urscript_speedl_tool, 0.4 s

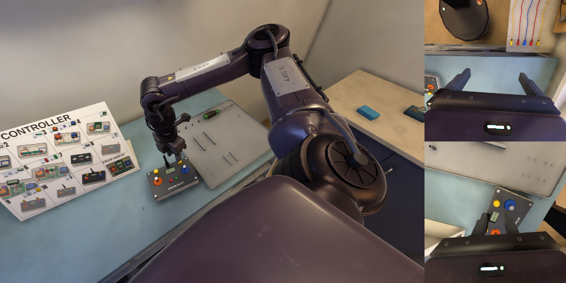R -145 546 359, 0 100 0, 81 0 -59, 36. L -395 418 -79, 0 100 0, -85 0 -53, 110. Base. Head -46 52. Camera 649, 0 78 62, 100 0 0

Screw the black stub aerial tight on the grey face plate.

speedl(in_tool([0.140, 0.201, 0.001, 0.00, 0.00, 0.00]), a=5) # right
rq_move(116) # right
speedl(in_tool([0.001, -0.005, -0.002, 0.00, 0.00, 0.00]), a=5) # left
rq_move(0) # left
set_base([0.000, 0.000, 0.000])
set_head([0.00, 0.00])
